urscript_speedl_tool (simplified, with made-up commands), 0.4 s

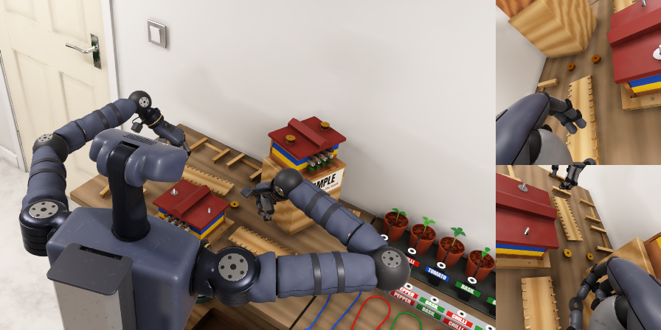R 112 1009 1099, 0 100 0, -30 0 95, 7, tips 18 31 106, 18 62 109, 7 45 64, -10 42 57, -22 41 52. L -174 1060 1393, 0 100 0, -99 0 12, 40, tips 15 -20 124, 24 -74 125, 6 -75 125, -10 -40 66, -22 -39 59. Base. Camera 1153, 4 61 79, 100 -7 0

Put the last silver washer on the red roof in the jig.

right: speedl(in_tool([0.189, 0.146, 0.014, 0.02, 0.00, -0.60]), a=5)
right: rq_move(255)
right: set_thumb([0.000, 0.000, 0.000])
right: set_index([0.000, 0.000, 0.000])
right: set_middle([0.000, 0.000, 0.000])
right: set_ring([0.000, 0.000, 0.000])
right: set_little([0.000, 0.000, 0.000])
left: speedl(in_tool([0.000, 0.000, 0.000, 0.00, 0.00, 0.00]), a=5)
left: rq_move(149)
left: set_thumb([0.000, 0.000, 0.000])
left: set_index([0.000, 0.000, 0.000])
left: set_middle([0.000, 0.000, 0.000])
left: set_ring([0.000, 0.000, 0.000])
left: set_little([0.000, 0.000, 0.000])
set_base([0.000, 0.000, 0.000])
